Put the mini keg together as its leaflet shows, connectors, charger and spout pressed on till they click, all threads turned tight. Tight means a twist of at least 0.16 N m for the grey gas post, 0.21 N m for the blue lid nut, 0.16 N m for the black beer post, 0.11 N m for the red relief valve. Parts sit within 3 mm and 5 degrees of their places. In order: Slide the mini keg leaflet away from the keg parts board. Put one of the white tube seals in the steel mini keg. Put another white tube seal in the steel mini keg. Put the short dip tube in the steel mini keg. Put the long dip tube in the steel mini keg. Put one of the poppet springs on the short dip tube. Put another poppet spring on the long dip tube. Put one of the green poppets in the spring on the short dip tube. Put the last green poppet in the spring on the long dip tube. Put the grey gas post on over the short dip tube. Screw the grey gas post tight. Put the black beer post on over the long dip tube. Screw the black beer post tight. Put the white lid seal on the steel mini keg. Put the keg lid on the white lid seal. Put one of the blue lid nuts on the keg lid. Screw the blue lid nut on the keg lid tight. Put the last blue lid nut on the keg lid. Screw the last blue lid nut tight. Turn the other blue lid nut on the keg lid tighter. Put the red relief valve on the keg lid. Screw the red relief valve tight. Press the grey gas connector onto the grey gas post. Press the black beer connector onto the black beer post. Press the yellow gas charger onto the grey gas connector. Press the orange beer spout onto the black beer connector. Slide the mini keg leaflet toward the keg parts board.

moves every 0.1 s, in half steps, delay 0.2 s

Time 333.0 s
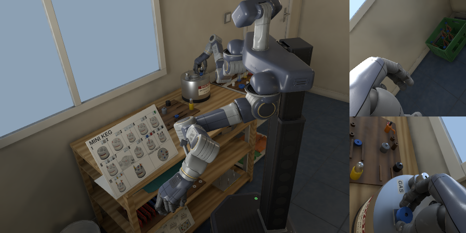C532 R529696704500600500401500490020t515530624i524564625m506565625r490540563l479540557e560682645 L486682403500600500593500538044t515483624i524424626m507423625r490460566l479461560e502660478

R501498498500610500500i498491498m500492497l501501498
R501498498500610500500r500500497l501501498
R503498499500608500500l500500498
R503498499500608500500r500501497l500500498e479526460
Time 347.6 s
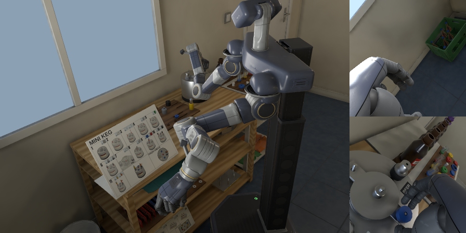C532 R529696703500600499527501596034t515523624i524571625m507571625r490540562l478540555e528692617 L486682403500600500593500538044t515483624i524424626m507423625r490460566l479461560e502660478

R503500499502390501500r500500502
R503500499499388502500r500500502e542490552
R502498501499388502500r500500502l501500501
R504498500499390502500r500500502
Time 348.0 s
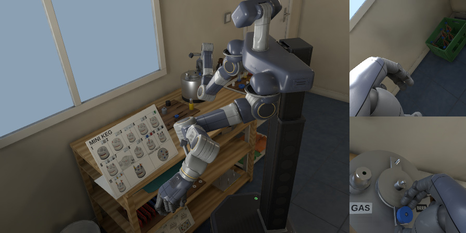C532 R529696703501600500447500585033t515523624i524570625m507571625r490540564l478540558e536692625 L486683403500600500593500538044t515483624i524424626m507423625r490460566l479461560e502660478

R503498499499390502500
R503498499499392502500l500499501
R503496499499410502500e547460555
R503496499501432503500e573476542
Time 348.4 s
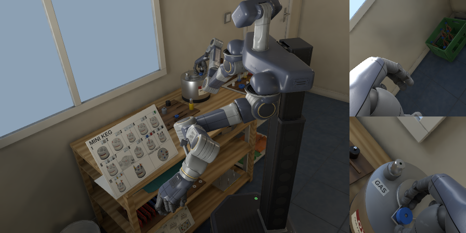C532 R529696704501600500402501518033t515523624i524570625m507571625r490540566l479539559e544684639 L486682403500600500593500538044t515483624i524424626m507423625r490460566l479461560e502660478

R503498497500442500500e589480536
R506500496498450499500e575474532
R505500498499472502500
hold
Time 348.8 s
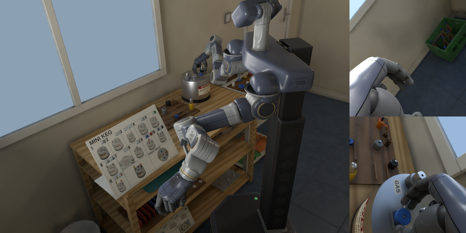C532 R529696704501600500404501471033t515523624i524570625m507571625r490540566l478539560e560678648 L486683403500600500593500537044t515483624i524424626m507423625r490460566l479461560e502660478

hold
hold
R503498497500502500500t500504500i500496500m500495500
R503500497500504500500
